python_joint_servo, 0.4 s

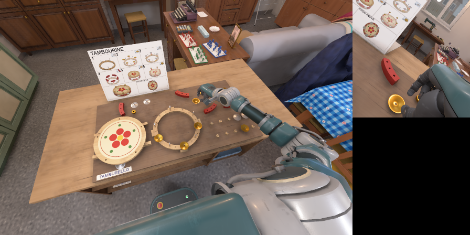R joints 16 55 -29 92 50 -27 14, 590 -301 77, 29 15 -95, 94 15 31, 9, tips 15 29 124, 15 64 126, 6 43 74, -10 40 66, -21 39 60. Torso joints 772. Base. Camera 119 -24 680, 52 -14 -84, -27 -96 0
arm.servo_j([0.279, 0.961, -0.515, 1.601, 0.871, -0.478, 0.243])
arm.gripper.move(0.009)
arm.move_thumb(0.015, 0.029, 0.124)
arm.move_index(0.015, 0.064, 0.126)
arm.move_middle(0.006, 0.043, 0.074)
arm.move_ring(-0.010, 0.040, 0.066)
arm.move_little(-0.021, 0.039, 0.060)
torso.move(0.772)
base.move(0.000, 0.000, 0.000)

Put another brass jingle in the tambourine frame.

arm.servo_j([0.563, 0.878, -0.642, 1.525, 0.865, -0.936, 0.218])
arm.move_thumb(0.015, 0.029, 0.125)
arm.move_index(0.015, 0.063, 0.126)
arm.move_middle(0.006, 0.044, 0.075)
